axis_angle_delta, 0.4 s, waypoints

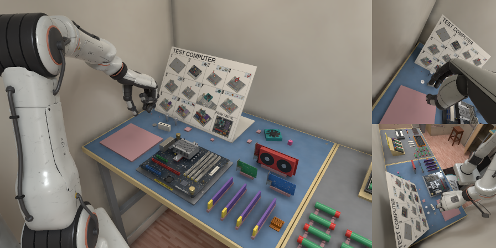R 478 431 119, -3 -1 -100, 100 6 -3, 30, tips 22 41 177, 34 91 178, 9 93 178, -14 57 93, -30 55 84. Base. Camera 65 -424 667, 49 67 -56, 79 -61 -4

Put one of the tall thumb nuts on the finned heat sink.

position: 11.3 0.0 -3.9; rotation: 0.01 -0.05 -1.00 24.9; gripper: 2.4; thumb: 0.0 0.4 -0.1; index: 0.0 -0.3 0.0; middle: 0.0 -0.3 0.0; ring: 0.0 0.0 0.0; little: 0.0 0.0 0.0
base: 0.0 0.0 0.0
